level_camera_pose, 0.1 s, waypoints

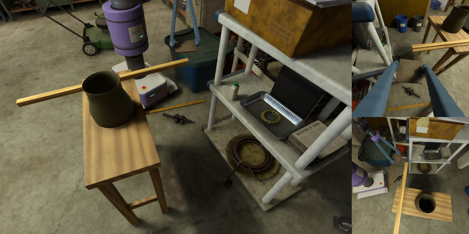R 35 582 1083, 5 77 -63, -100 1 -6, 122. Camera 1351, -3 76 65, 100 4 0
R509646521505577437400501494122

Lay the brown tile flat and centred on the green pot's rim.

R494626503501576435400501499108
